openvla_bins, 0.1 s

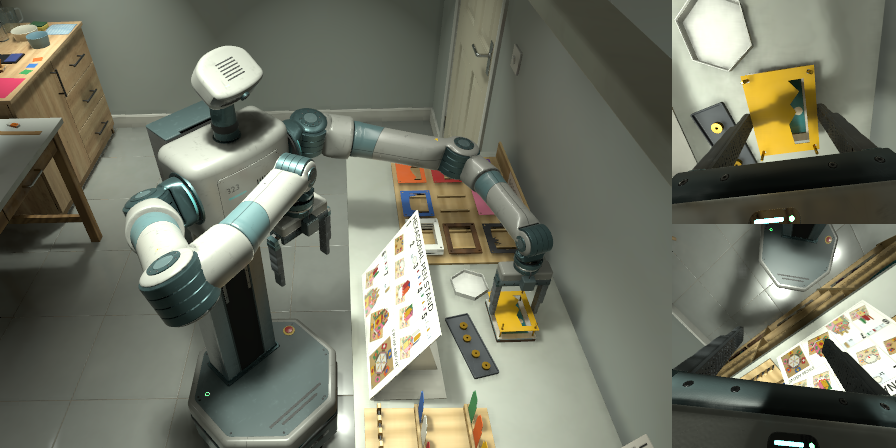R -76 91 1237, 2 75 67, 71 -48 52, 128. L 488 232 1476, 3 75 67, 100 -3 0, 104. Base. Camera 1227, -3 -75 -67

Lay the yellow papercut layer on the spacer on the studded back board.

128 128 128 128 128 128 255 128 130 129 128 128 128 200 128 128 128
